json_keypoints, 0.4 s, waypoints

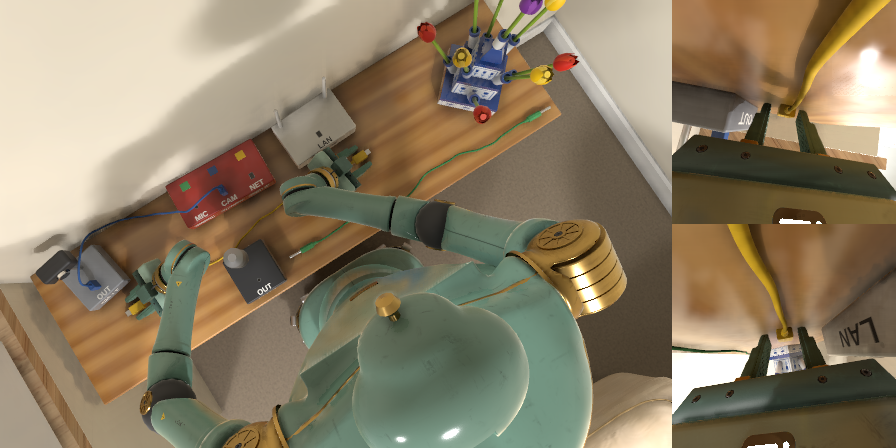R 390 -162 15, 10 -78 -61, 99 13 0, 39. L 379 437 15, -2 83 -56, -100 -2 -1, 36. Base. Camera 205 26 1227, 7 -5 -100, -54 -84 0
{"right": {"points": [377.8, -68.4, 89.0, 361.3, -166.2, 15.3, 419.3, -158.4, 15.2]}, "left": {"points": [380.7, 338.3, 82.8, 350.9, 436.7, 14.9, 406.9, 438.1, 15.4]}, "base": [0.0, 0.0, 0.000]}

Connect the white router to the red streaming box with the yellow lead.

{"right": {"points": [377.9, -68.5, 87.8, 380.5, -163.6, 13.9, 400.4, -160.9, 13.9]}, "left": {"points": [380.3, 337.6, 81.5, 368.5, 436.4, 13.7, 388.5, 436.9, 13.9]}, "base": [-0.1, -0.1, 0.001]}
